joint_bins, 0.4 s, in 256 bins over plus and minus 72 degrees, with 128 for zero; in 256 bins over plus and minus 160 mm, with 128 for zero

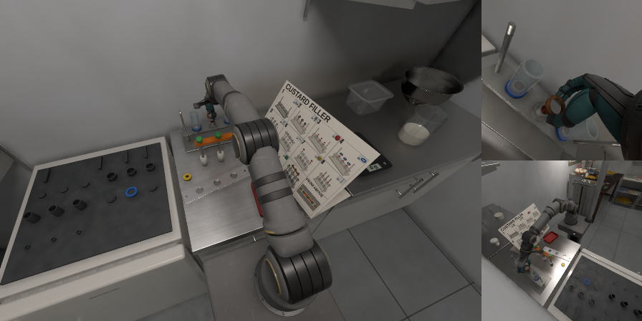R joints 0 55 1 50 -2 38 1, 708 18 132, 0 -1 -100, 100 1 0, 36, tips 12 12 104, 21 60 105, 6 61 104. Torso joints 595. Base. Head -19 52. Camera 12 134 690, 59 -21 -78, -33 -94 0

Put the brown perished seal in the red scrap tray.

128 110 128 133 128 141 128 68 129 128 128 128 128 128 128 128 128 128 128 128 128 128 128
